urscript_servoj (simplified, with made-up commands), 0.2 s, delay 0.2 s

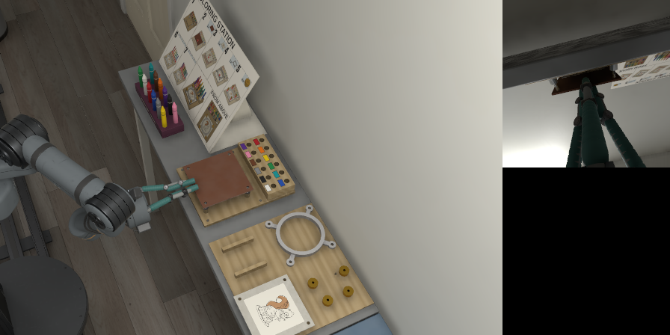R joints 11 50 87 133 59 139 -120, 590 -173 904, 100 0 1, 0 86 -50, 10. Torso joints 743. Base. Camera 283 -1078 2295, 28 52 -81, 90 -43 4
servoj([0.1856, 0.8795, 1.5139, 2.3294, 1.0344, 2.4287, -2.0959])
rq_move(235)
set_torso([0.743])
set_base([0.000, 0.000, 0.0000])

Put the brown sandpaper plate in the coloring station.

servoj([0.1895, 0.8769, 1.5467, 2.2936, 1.0371, 2.4253, -2.0906])
rq_move(255)
